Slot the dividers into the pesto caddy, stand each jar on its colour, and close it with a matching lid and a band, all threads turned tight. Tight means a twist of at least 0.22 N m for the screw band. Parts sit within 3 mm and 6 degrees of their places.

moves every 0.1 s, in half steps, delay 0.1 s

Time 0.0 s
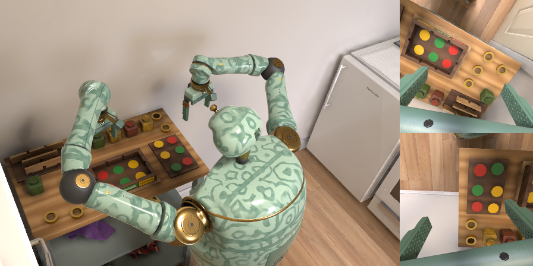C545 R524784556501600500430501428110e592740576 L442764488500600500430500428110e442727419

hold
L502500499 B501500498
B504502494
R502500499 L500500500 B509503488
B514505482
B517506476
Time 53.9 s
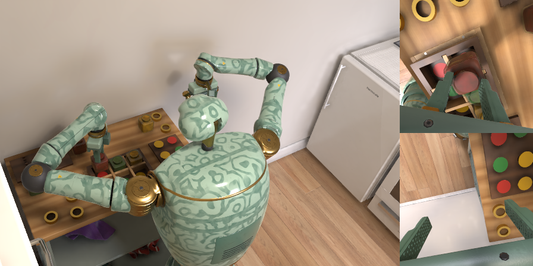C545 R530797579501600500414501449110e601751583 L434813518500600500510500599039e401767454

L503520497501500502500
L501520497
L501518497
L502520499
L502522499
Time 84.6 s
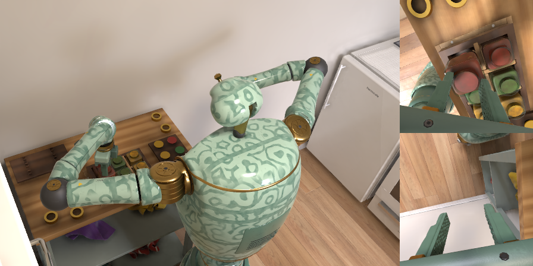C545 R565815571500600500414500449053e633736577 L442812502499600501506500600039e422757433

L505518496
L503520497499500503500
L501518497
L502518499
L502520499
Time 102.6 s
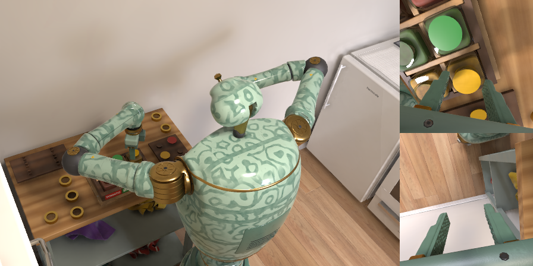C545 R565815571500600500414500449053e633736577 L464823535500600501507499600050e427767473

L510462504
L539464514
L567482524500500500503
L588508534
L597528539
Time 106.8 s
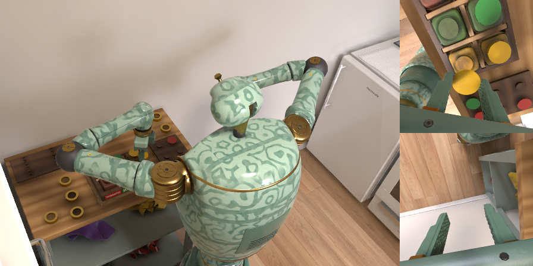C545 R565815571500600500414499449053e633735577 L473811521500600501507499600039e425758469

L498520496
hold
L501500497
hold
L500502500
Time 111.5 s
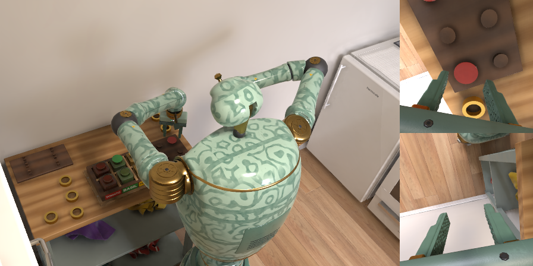C545 R565815571500600500414500449053e633736577 L501833570499600500400499506053e460762513

L500530500
L500522500
L500512500
hold
L501502497
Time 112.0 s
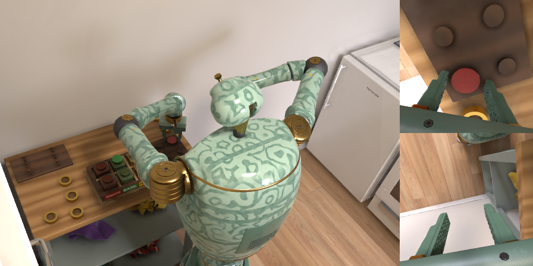C545 R565815571500600500414500449053e633736577 L501839570499600500400499506053e462767513

L501500497500500500460
L499500498500500500460
L500498500500500500460
L500498500500500500490
L502498499500500500490
L502500499500500500490
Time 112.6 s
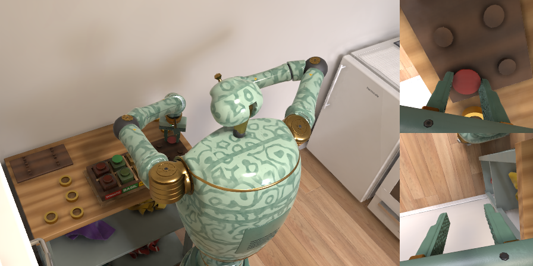C545 R565815571500600500414500449053e633736577 L501839570499600500400499506039e462767513

hold
hold
L499498498
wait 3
L500476500
L497450497500498500500
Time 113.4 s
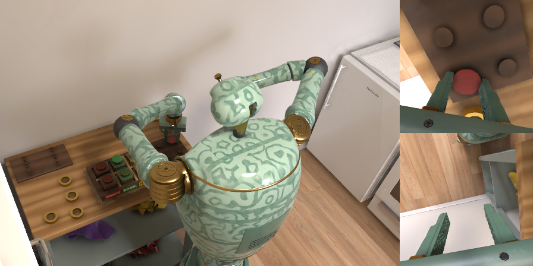C545 R565815571500600500414500449053e633736577 L501839570499600500400499506039e462767513

L480428484500484500500
L463420468499466498500
L441426453499452498500
L426438442497442499500
L415450434497432499500
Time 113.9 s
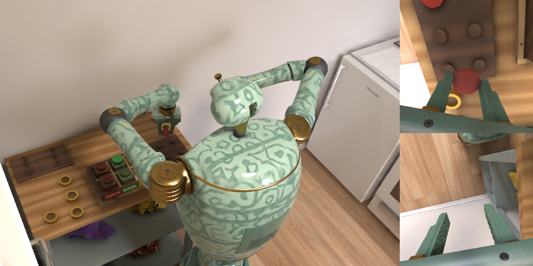C545 R565815571500600500414499449053e633736577 L492821563500600501402500481039e452755508

L412458431497426499500
L411464429497422499500
L409470430497420499500
L409474430498418501500
L407478429498418501500
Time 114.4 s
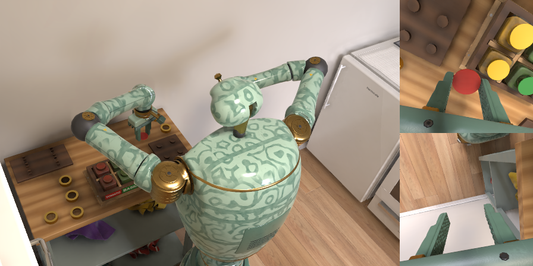C545 R565815571500600500414499449053e633736577 L470811546500600501435501424039e434742488

L406480427498420501500
L406484427499420498500
L407490429499424498500
L409498428498428501500
L415510434498436501500
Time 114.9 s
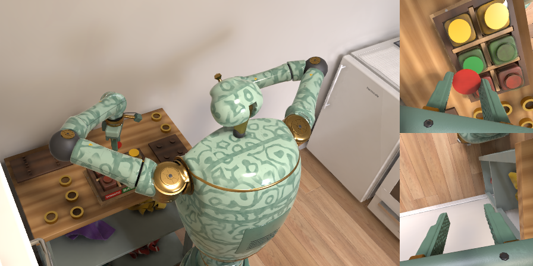C545 R565815571500600500414499449053e633736577 L446807527500600501499501400039e424737463

L429520445498444501500
L455532465500460500500
L479536485501478502500
L497524497
L500508500500498500500
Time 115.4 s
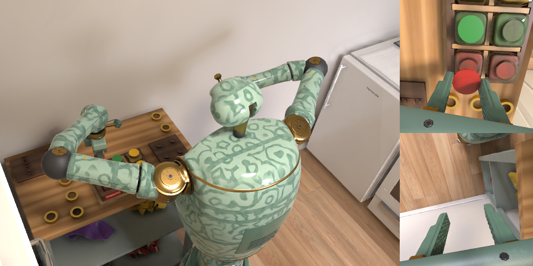C545 R565815571500600500414500449053e633736577 L433814517500600500535501406039e421741448

hold
hold
L503514497496500506500
L507530495494500511500
L507536495494500511500
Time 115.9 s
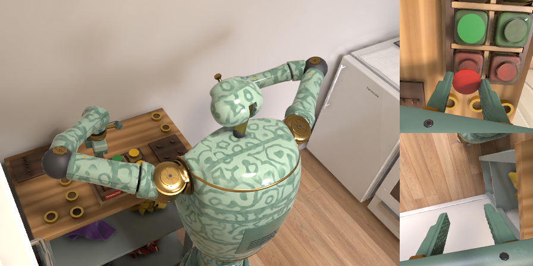C545 R565815571500600500414500449053e633736577 L434817517497600499536500407039e421742449

L503530497498500510500
L501522497
L500514500
L501506502501500497500
L503502501502500495500
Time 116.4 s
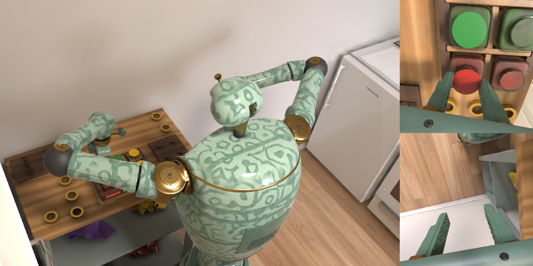C545 R565815571500600500414500449053e633736577 L434823517492600497536500407039e421743453

L504500498502500490500
L501500497503500488500
L499500498504500490500
hold
L500500500
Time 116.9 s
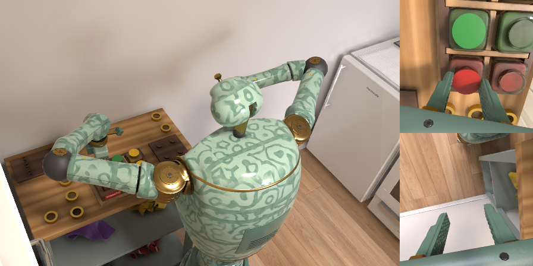C545 R565815571500600500414500449053e633736577 L434823517500600500536500407039e421745450

hold
L500500500500500500511
hold
hold
hold
hold
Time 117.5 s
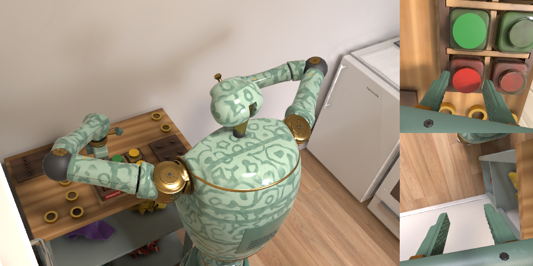C545 R565815571500600500414500449053e633736577 L434823517500600500536500407050e421745450

hold
L499480498
L495464498500500500504
L474464496
L450478491501500502506
L427500487
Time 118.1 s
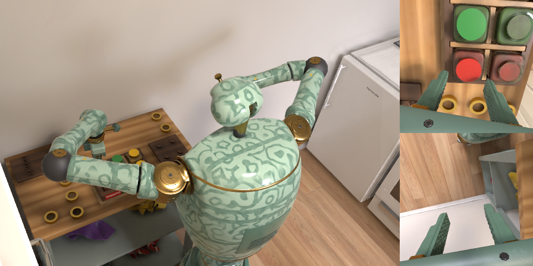C545 R565815571500600500414500449053e633736577 L431818516500600500536500407060e421743448

L412518483
L408534483
L410542482
L418546485
L429546487501500502503
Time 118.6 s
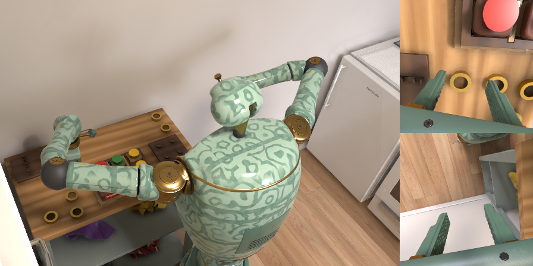C545 R565815571500600500414500449053e633736577 L409825512500600500536500407060e421748444

L453542492
L476536495
L491520499
L497506499
hold
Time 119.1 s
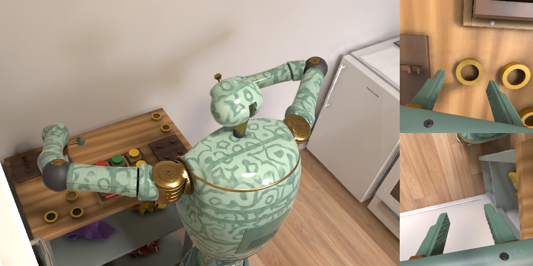C545 R565815571500600500414500449053e633736577 L400833510500600500536500407063e421752446

hold
hold
hold
L503518497
L504534494
L503540492
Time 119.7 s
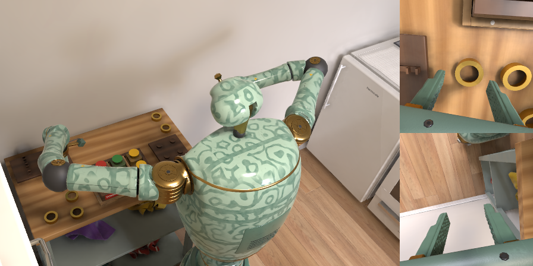C545 R565815571500600500414500449053e633736577 L400836510500600500536500407063e421753446

L502536495
L501526497
L502516499
hold
L500502500
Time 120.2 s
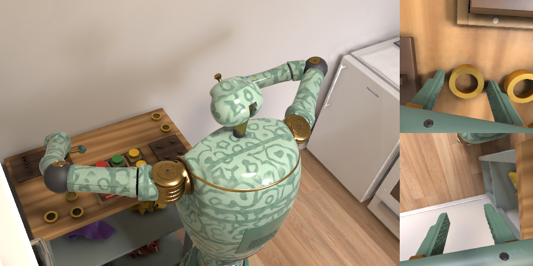C545 R565815571500600500414500449053e633736577 L400843509499600500536500407063e421756447

hold
L500500500500500500460
L502498499500500500460
L502498499500500500460
L499498498500500500490
L499500498500500500490
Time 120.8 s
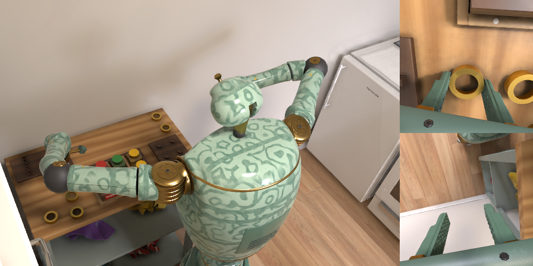C545 R565815571500600500414500449053e633736577 L400843509499600500536500407047e421756448

L500500500500500500490
hold
hold
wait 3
L502478499
L502454499
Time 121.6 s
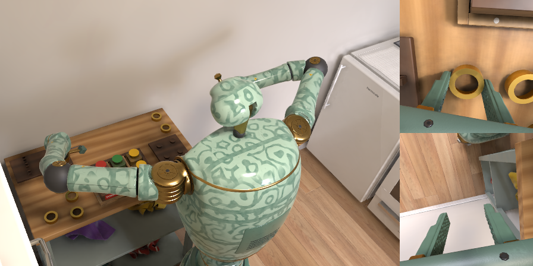C545 R565815571500600500414500449053e633736577 L400843509500600500536500407047e421756448

L502428499e499468483
L509416501e500464480
L533414506500496500500e501466478
L559422512499494498500e502470484
L578432515499492498500e502468495
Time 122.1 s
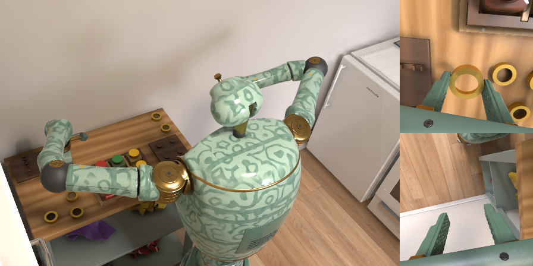C545 R565815571500600500414500449053e633736577 L405824510499600501537501407047e421749443

L588442519499490498500e502472504
L596452520499490498500
L596464520497490499500
L583478517499490498500
L566494513499492498500
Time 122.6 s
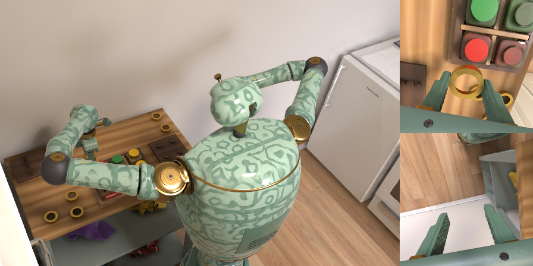C545 R565815571500600500414500449053e633736577 L427811515499600500545501411047e421742444

L538514508499494498500
L514526503
L502520499
hold
hold
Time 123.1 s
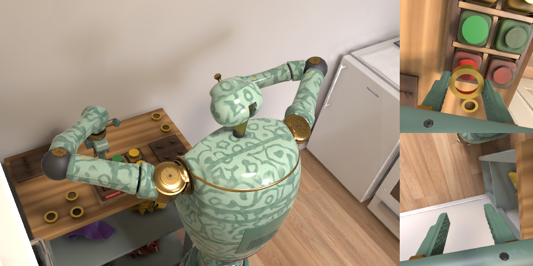C545 R565815571500600500414500449053e633736577 L434814517500600500548500412047e421742448

hold
hold
L503514501499500507500
L505528502495500513500
L505532502493500514500
L503526501493500509500
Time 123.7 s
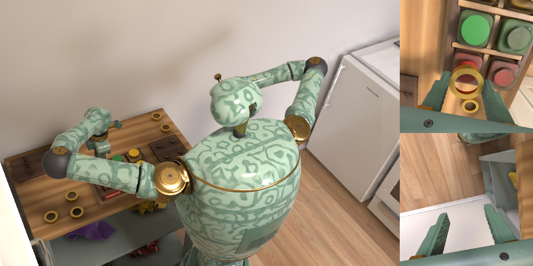C545 R565815571500600500414500449053e633736577 L434817517495600498548501412047e421742451

L501520497
L499512498
L497506499
L497502497
L498502496503500497500
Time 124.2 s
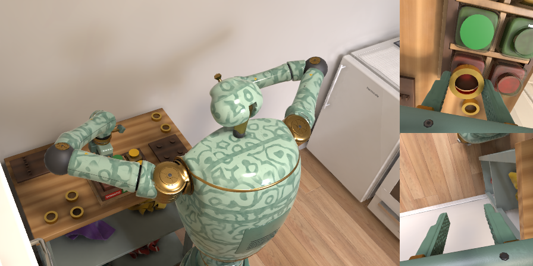C545 R565815571500600500414500449053e633736577 L434822517491599495548500412047e422743454

L499504498506500493500
L500506500506500489500
L500506500508500488500
L503508501505500491500
L503508501
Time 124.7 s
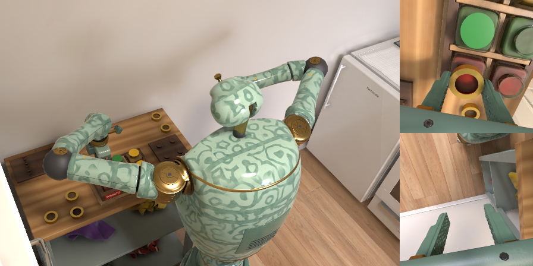C545 R565815571500600500414500449053e633736577 L434823517498600499548500412047e421745450

hold
hold
L500502500500546500500
L502502499500592500500
L502502499500614500500
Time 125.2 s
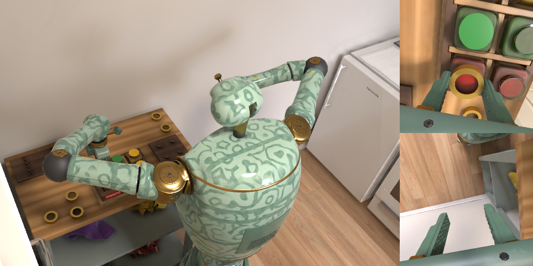C545 R565815571500600500414500449053e633736577 L434824517499600500538501408047e421746450

L502502499500616500500e500508500
L501502497498616501500
L501502497499616503500
L501502497501616502500
L501502497501616502500
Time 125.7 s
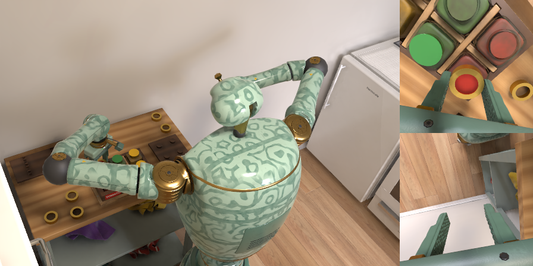C545 R565815571500600500414500449053e633735577 L434824517499600500441500420047e421749449

L501502497499616503500
L501502497499616503500
L499502498498616501500
L499502498499616503500e499504498
L499502498501614502500
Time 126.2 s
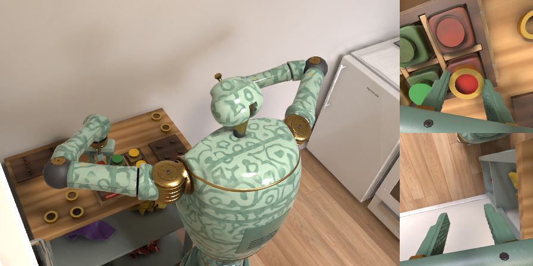C545 R565815571500600500414500449053e633735577 L434825517500600500401500511047e421753448

L499502498501614502500
L499502498501616502500
L499502498501616502500
L497502499501616502500
L497502499501616502500
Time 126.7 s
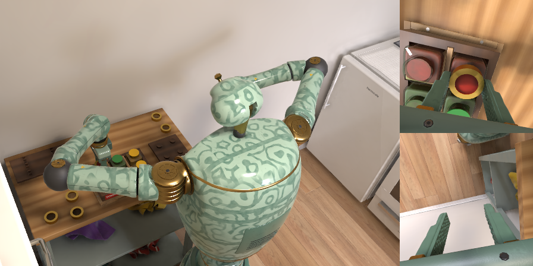C545 R565815571500600500414500449053e633736577 L435825517500600500458500591047e421755448

L498502501503616501500e500506496
L500502500503614501500
L500502500503614501500
L500502500503616501500
L500502500503616501500
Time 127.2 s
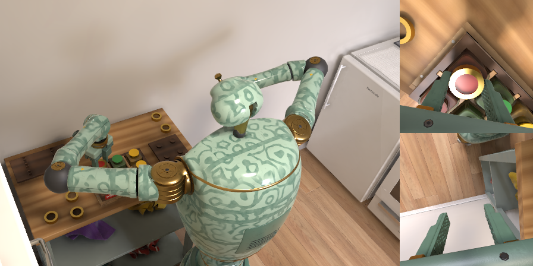C545 R565815571500600500414500449053e633735577 L434825517499600499557501582047e421757448

L501502502502616499500
L501502502502616499500
L501502502502616499500e500502500
L502502499502616499500
L503502501500608500500
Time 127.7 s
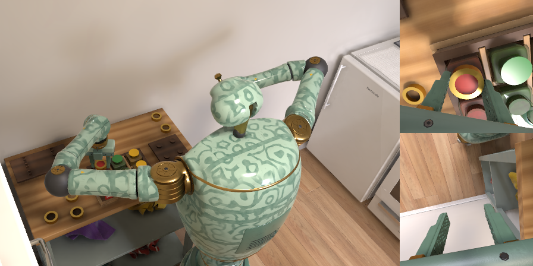C545 R565815571500600500414500449053e633736577 L434825517499600500600501493047e421759447

L503502501500568500500
L502502499500528500500
hold
hold
L502502499500498500510
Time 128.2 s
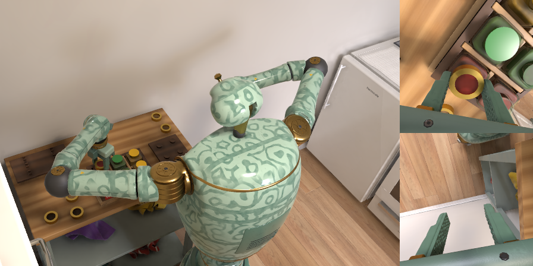C545 R565815571500600500414500449053e633736577 L434825517499600500583501444047e421760447

hold
hold
L502498499500500500500
L500498500500494500500
L500498500500456500500
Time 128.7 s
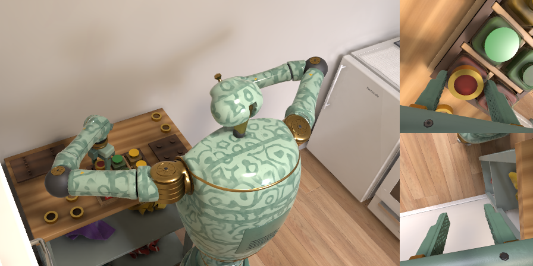C545 R565815571500600500414500449053e633736577 L434825517499600500583501445057e421760447

L500500500499416498500
L502500499499396498500
L500498500500392500500
L500498500500392500500
L499500498500390500500
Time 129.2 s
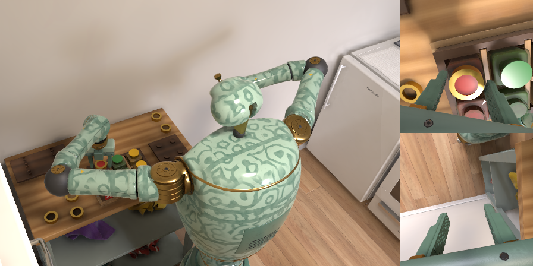C545 R565815571500600500414500449053e633736577 L434825517499600500598501519057e421759447

L500500500500390500500e499486503
L502498499500392500500
L502498499500392500500
L501500497499392498500
L499500498499392498500
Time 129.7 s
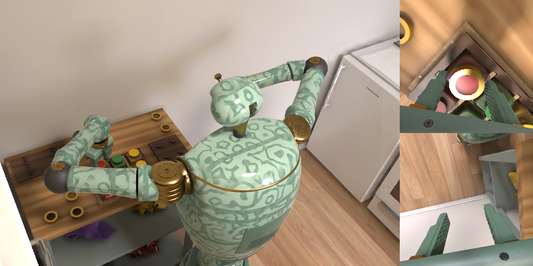C545 R565815571500600500414500449053e633736577 L434825517499600500538500592057e421757448

L500498500500392500500
L500498500500390500500
L500498500500390500500e500486504
L500500500499392498500
L500500500500392500500
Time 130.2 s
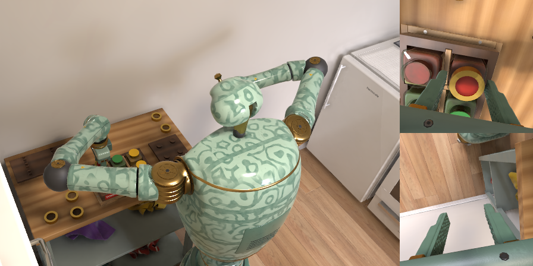C545 R565815571500600500414500449053e633736577 L434825517499600500445500583057e421755448

L499500498500390500500
L501498497500390500500
L501498497501392497500
L500498500501392497500
L500500500500392500500e500486506
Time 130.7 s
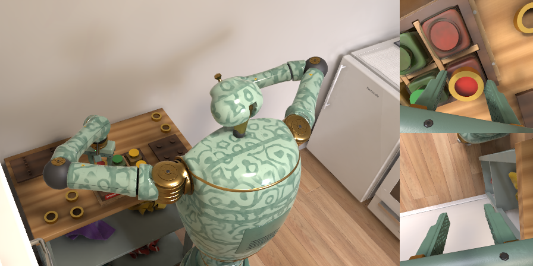C545 R565815571500600500414500449053e633736577 L434825517500600500400500501057e421753448

L500500500500392500500
L500498500500392500500
L499498498499398498500
L502500499499434498500
L502500499500474500500
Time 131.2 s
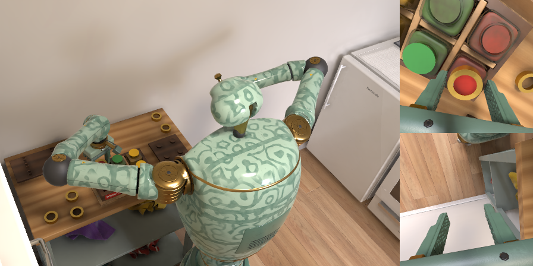C545 R565815571500600500414500449053e633736577 L434825517499600500440499420057e421750449

hold
hold
L500498500500502500460
L500500500500500500460
L500500500500500500460
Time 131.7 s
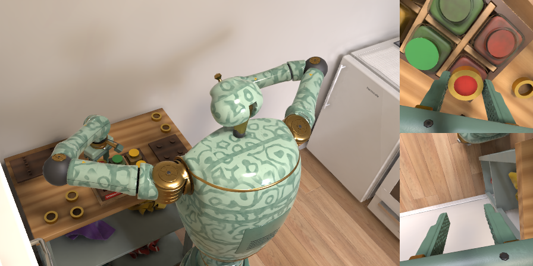C545 R565815571500600500414500449053e633736577 L434825517499600500443499418047e421750449

L500500500500500500490
L500500500502500499490
L500500500502500499490
hold
hold
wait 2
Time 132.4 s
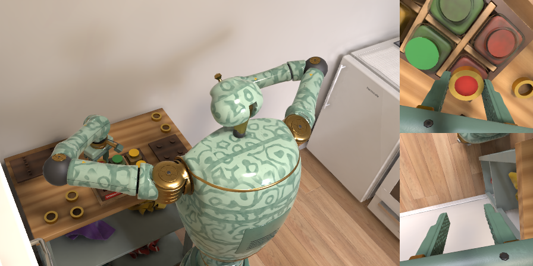C545 R565815571500600500414500449053e633736577 L434825517499600500444499417047e421750449

L502500499500544500500
L502500499500586500500
L500500500500604500500e499508498
L499500498500606500500
L500500500500606500500
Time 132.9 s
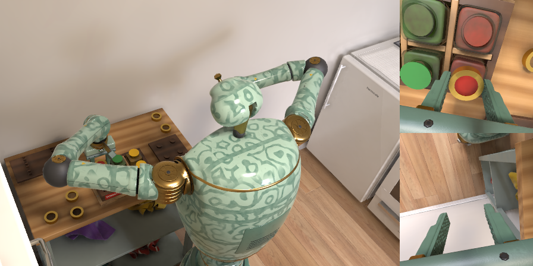C545 R565815571500600500414500449053e633736577 L434825517499600500408499461047e421751449

L502500499500606500500
L502500499501606502500e500506496
L502500499501608502500
L502500499500608500500
L502500499500606500500
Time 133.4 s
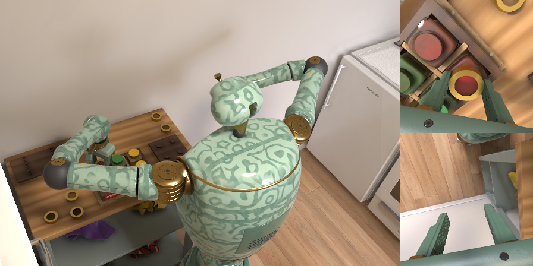C545 R565815571500600500414500449053e633735577 L434825517499600500416499554047e421753448

L502500499500606500500
L502500499501606502500
L502500499501606502500e500504500
L502500499500606500500
L502500499500608500500
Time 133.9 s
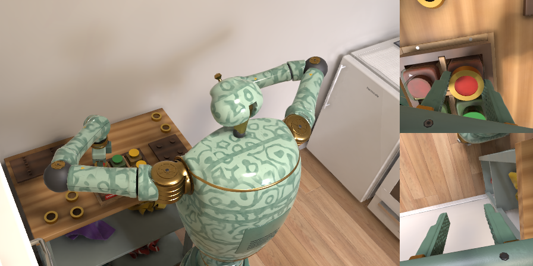C545 R565815571500600500414500449053e633735577 L434826517499600500495500600047e421756448

L502500499502608499500
L502500499502606499500
L502500499501606502500
L502502499501606502500
L502502499500606500500e500504500
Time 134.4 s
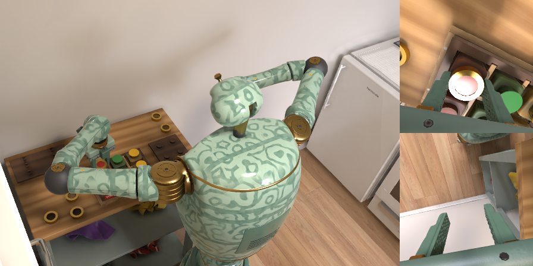C545 R565815571500600500414500449053e633736577 L434826517499600500579501561047e421758448

L502502499500606500500
L502500499500608500500
L502500499502610499500
L502500499500602500500
L502500499500566500500
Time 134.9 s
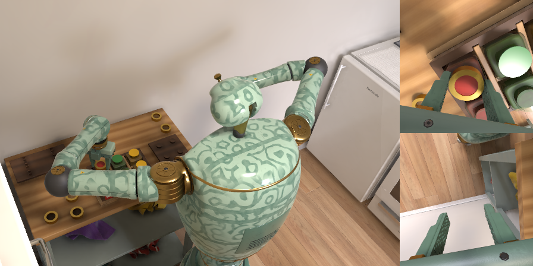C545 R565815571500600500414500449053e633736577 L434826517499600500596501473047e421760447

L502500499500530500500
hold
hold
L502500499500492500500
L502500499500484500500
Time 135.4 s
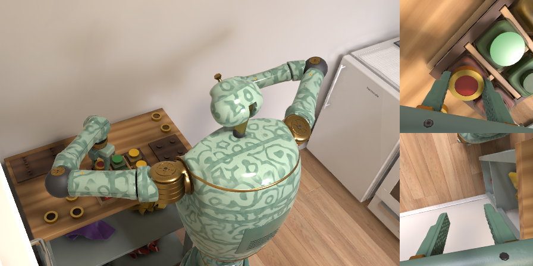C545 R565815571500600500414500449053e633736577 L434826517499600500589501454047e421761447

L502500499500486500500
L500500500500494500510
L500500500500498500500
hold
hold
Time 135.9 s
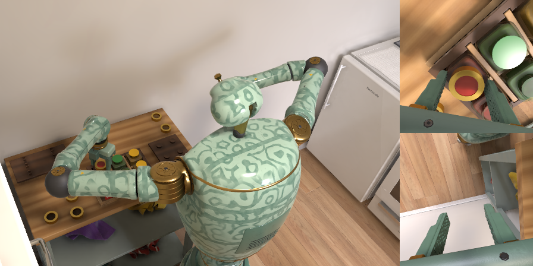C545 R565815571500600500414500449053e633736577 L434826517499600500592501461057e421761447

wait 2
L500474500
L503448501
L517422504
L538414508e499458518
L570430516
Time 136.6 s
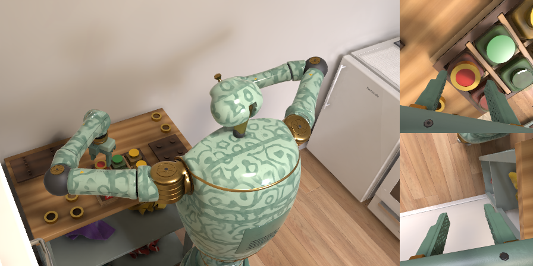C545 R565815571500600500414500449053e633736577 L435817517499600500592501461057e421757447

L595456525497500499497
L610484529
L613500530
L612514529
L612522529
